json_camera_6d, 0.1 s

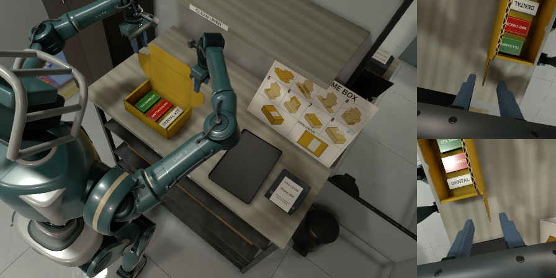R -26 -195 1121, -18 45 87, 60 -66 46, 42. L -262 -355 1195, -1 56 83, -59 66 -46, 36. Base. Camera 1095, 9 -51 -85
{"right": {"position": [-0.026, -0.195, 1.121], "rotation": [-0.782, -0.605, 0.154, 0.598, -0.656, 0.461], "gripper": 0.042}, "left": {"position": [-0.262, -0.355, 1.195], "rotation": [0.804, 0.494, -0.330, -0.594, 0.663, -0.455], "gripper": 0.036}, "base": [0.000, 0.000, 0.000]}

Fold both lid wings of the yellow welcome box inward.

{"right": {"position": [-0.029, -0.191, 1.135], "rotation": [-0.792, -0.593, 0.147, 0.583, -0.663, 0.470], "gripper": 0.036}, "left": {"position": [-0.263, -0.348, 1.208], "rotation": [0.805, 0.495, -0.327, -0.593, 0.658, -0.464], "gripper": 0.033}, "base": [0.000, 0.000, 0.000]}
